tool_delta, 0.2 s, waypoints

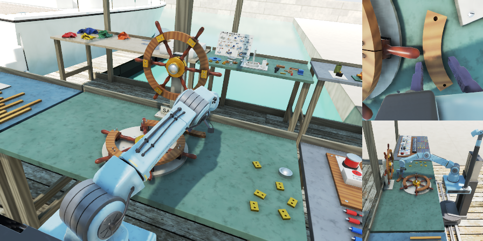R 95 613 1041, -32 93 19, 51 0 86, 48. Base. Camera 651, 4 48 88, 100 -8 0

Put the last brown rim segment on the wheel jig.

R499502512 B500500500
